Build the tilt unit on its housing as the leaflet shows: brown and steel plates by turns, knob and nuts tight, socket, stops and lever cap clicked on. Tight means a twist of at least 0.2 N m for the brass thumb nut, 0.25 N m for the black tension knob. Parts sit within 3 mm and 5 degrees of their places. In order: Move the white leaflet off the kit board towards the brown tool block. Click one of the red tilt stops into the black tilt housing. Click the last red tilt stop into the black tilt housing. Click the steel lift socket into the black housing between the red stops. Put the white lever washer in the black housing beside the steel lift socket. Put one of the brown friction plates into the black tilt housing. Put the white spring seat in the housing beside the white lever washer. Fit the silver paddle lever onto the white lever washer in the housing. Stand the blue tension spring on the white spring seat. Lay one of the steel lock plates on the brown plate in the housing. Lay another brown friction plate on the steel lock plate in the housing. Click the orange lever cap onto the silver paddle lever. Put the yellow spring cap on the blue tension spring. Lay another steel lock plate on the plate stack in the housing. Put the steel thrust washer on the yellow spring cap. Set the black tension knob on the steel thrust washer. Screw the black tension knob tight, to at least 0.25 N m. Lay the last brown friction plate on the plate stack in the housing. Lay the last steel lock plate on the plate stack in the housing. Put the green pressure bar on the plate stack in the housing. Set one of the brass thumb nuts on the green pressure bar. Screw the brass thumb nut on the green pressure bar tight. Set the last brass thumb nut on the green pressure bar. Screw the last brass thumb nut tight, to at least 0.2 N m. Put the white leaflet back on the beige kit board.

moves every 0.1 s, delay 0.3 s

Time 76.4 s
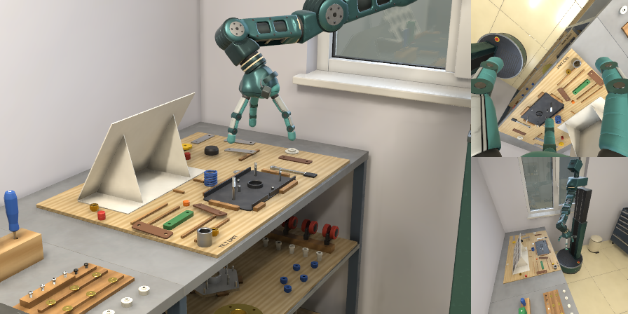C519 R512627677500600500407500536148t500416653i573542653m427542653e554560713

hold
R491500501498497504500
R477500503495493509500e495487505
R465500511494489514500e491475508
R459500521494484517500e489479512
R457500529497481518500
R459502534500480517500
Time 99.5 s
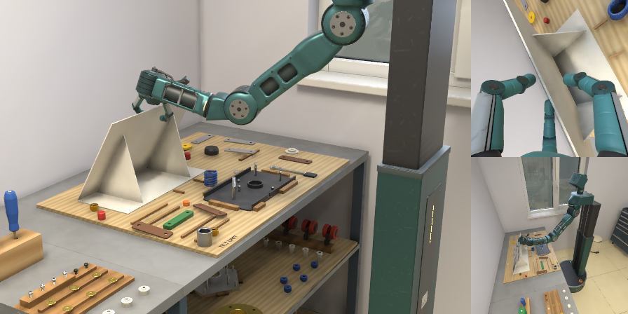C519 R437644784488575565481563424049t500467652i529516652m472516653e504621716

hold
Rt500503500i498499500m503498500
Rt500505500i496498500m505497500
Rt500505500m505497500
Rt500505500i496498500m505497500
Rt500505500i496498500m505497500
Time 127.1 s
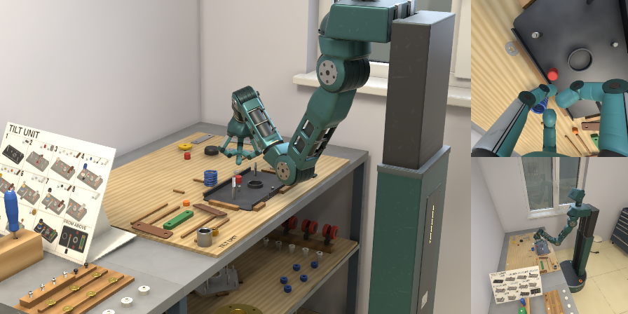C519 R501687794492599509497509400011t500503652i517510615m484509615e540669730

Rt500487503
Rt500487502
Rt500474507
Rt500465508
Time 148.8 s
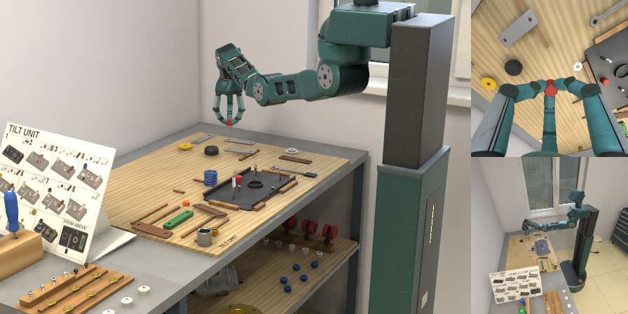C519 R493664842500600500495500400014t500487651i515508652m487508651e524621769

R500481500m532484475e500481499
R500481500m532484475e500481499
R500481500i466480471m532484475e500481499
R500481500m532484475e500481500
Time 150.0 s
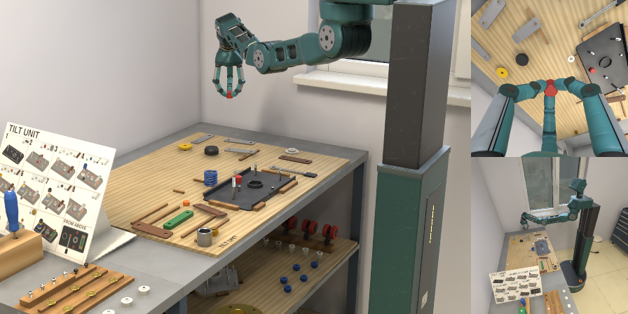C519 R493640842500600500495500400014t500487651i515508652m487508651e524598769

R500493500t501518490m524490486e500490499
Rt501518490m524490486
Rt501518490m524490485
Rt501518490m525490485
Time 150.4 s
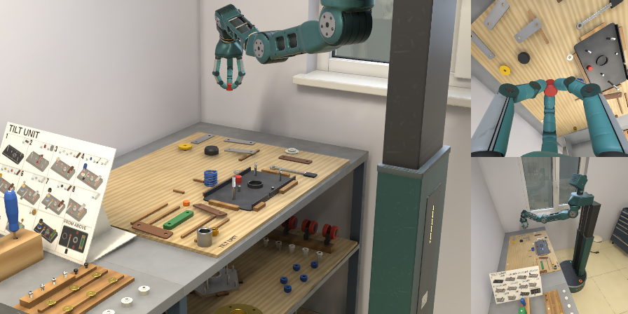C519 R493636842500600500495500400014t500486652i515508652m486508652e524591769

Rt501518490m525490485
Rt501518490m525490485
R500506499t501518490m525490485
R501523497500502500500t501518490m525490485
R503539493500504500500t501518490m525490485
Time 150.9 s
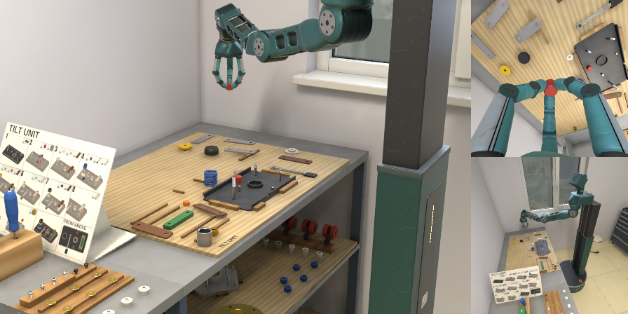C519 R493636842500600500495500400014t500486652i515508652m486508652e524591769

R506547486500506500500t501518490m525490485
R510547480501509500500t501518490m525490485
R514544472501513500500t501518490m525490485
R517539466500516500500t501518490m525490485
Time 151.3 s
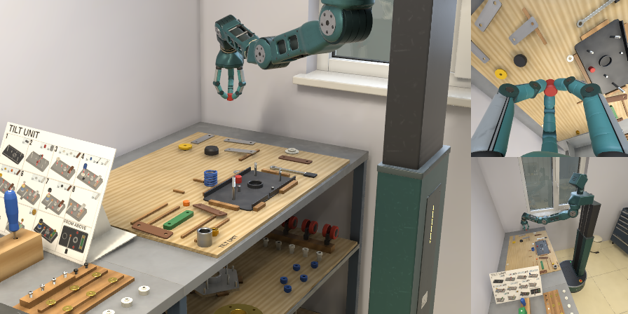C519 R495652838500600500488500401014t500486652i515508652m486508652e526600765

R519534462500518500500t501520489i472484480m526489484
R520530460500519500500t501522486i470483476m529487480
R521527458499520500500t501525484i467481473m532486477
R522523456499521500500t501526483i466480471m533485475
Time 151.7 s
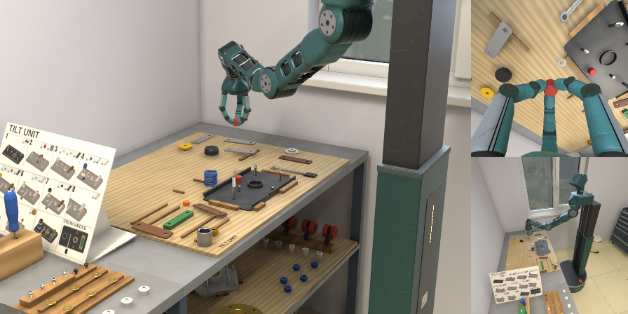C519 R501667826500600501468501405014t500486652i515508652m486508652e530619754

R523521455499521499500t501526483m533485475
R523519454499522499500t501526483m533485475
R523518454499522500500t501526483m533485475
R523518454499522500500t501525483m533485475
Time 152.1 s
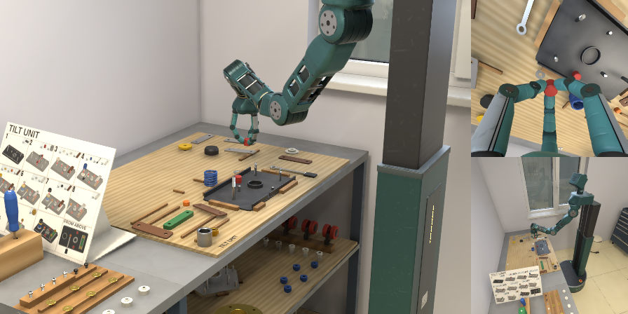C519 R510677808500600501442501419014t500487651i514508652m487508651e537633740

R523519454499522499500t501525483m533485475
R521520459499520499500t501525484m533485476
R516522468499515500500t501525484m533485476
R510521478499510500500t501524485i467481473m532486477
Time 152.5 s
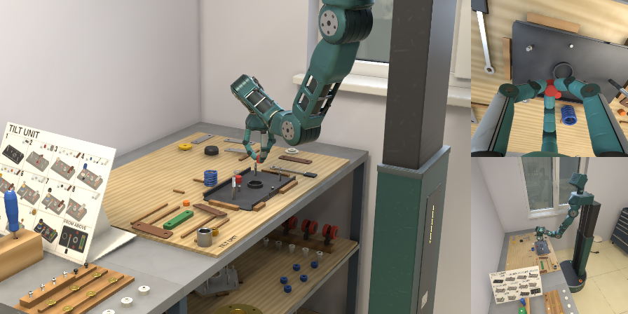C519 R520685788500600501419500442014t500487651i514508652m487508651e545642726

R505512490t501519489i473485480m526490484
Rt501517491i473485481m524491486
R500500501t501518491m524491486
Rt501518490m524491485
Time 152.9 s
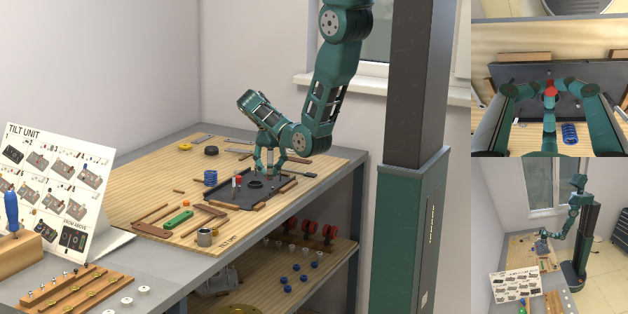C519 R525692778500600501410500455014t500486651i515508652m487508651e550645719

R501502500499501499500t501518490m524491486
R505508499t501518490m524491486
R506513499499500499500t501518490m524491486
R504512499t501518490m524491486
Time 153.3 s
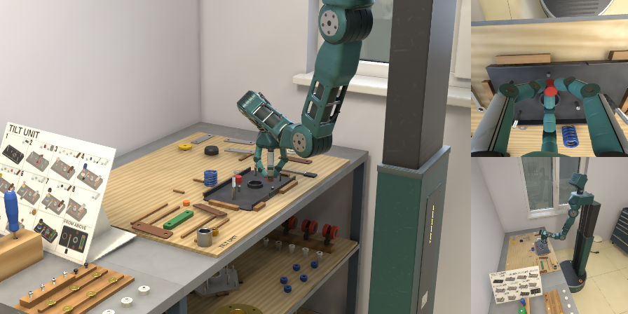C519 R525693778501600500410500456014t500486652i515508652m486508651e549645719

R501508500t501518490m524491486
R500506500t501518490m524491486
R500505500t501518490m524491486
Rt501518490m524491486
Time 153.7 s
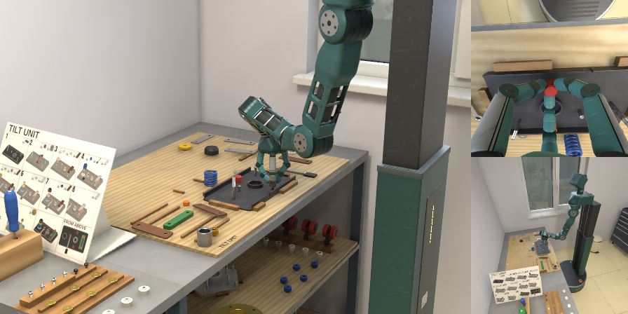C519 R527697778501600499410501456014t500486652i515508652m486508652e550646718

Rt501518490m524491486
Rt501518490m524491486
Rt501518490m524491486
R500501500t501518490m524491486
R500505500t501518490m524491486
R500509500t501518490i473484480m524491486
R500510499t501518490m524491486
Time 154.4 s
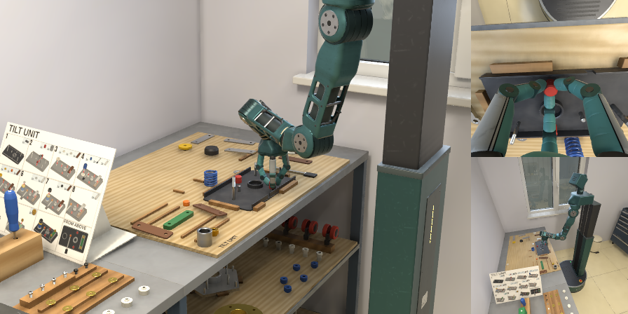C519 R527699778501600499410501456014t500486652i515508652m486508652e550646718

R500510499t501521488i470483477m527489483
Rt501523486i468481474m530488480
Rt500527483i467481474m532481474
hold
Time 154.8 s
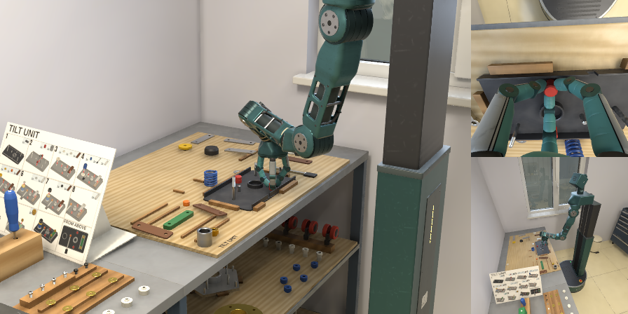C519 R527700778501600500410501456014t500486652i514508651m486508651e550645718

Rt500526483
R500506499
R500500499
R500497499
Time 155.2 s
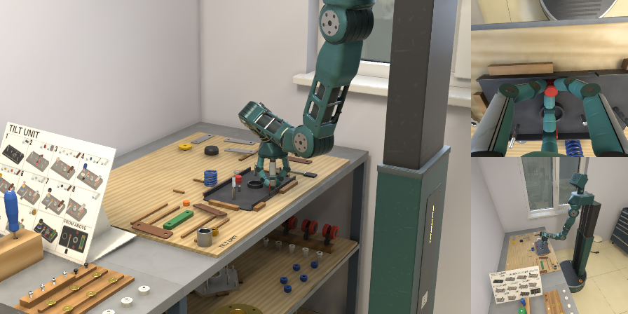C519 R527701778501600500410501456013t500487651i515508651m487508651e550646718

R500497500
R500497499
R500497499500500500500
hold
Rt500517491i478487486m521488486
